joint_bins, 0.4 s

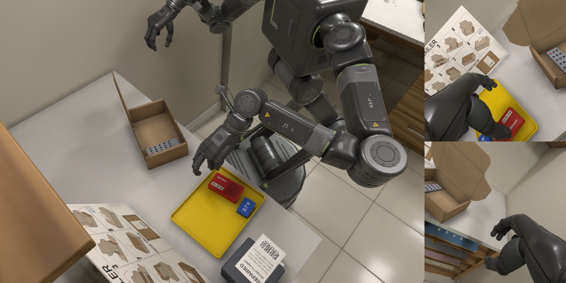R joints 24 31 -5 130 39 -93 14, 442 -217 1005, 19 8 -98, 93 30 21, 41, tips 15 19 124, 24 75 125, 6 75 125, -10 40 66, -21 39 59. L joints 60 71 -63 129 45 -82 73, 421 305 963, 0 -1 -100, -96 -28 0, 88, tips 15 5 124, 24 -98 126, 7 -98 126, -10 -40 66, -22 -39 60. Torso joints 321. Base. Camera 572 712 1664, -20 -55 -81, -94 33 1

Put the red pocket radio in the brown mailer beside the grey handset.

128 128 128 128 128 128 128 108 128 128 128 128 128 128 128 128 128 128 128 128 128 128 128 114 135 126 136 112 102 181 234 128 128 128 128 128 128 128 128 128 128 128 128 128 128 128 128 128 128 128
